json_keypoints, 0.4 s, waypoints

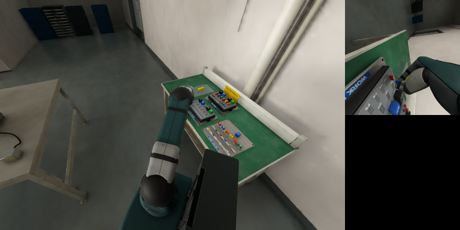R 137 -768 895, -42 -47 -78, 72 -70 4, 0, tips 15 38 124, 16 53 126, 6 45 62. Base. Head -68 46. Camera -30 98 1618, 26 -64 -72, -93 -38 0
{"arm": {"points": [187.0, -711.6, 988.0, 129.7, -761.3, 894.4, 144.0, -775.3, 895.2], "thumb": [15.3, 37.5, 124.2], "index": [16.4, 53.2, 125.5], "middle": [6.4, 45.2, 62.5]}, "base": [0.0, 0.0, 0.000], "head": [-1.184, 0.804]}

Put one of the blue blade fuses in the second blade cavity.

{"arm": {"points": [182.4, -705.8, 967.9, 125.9, -759.4, 876.0, 140.1, -773.5, 877.7], "thumb": [16.3, 45.8, 122.2], "index": [17.6, 44.4, 122.3], "middle": [6.4, 45.2, 62.3]}, "head": [-1.182, 0.804]}
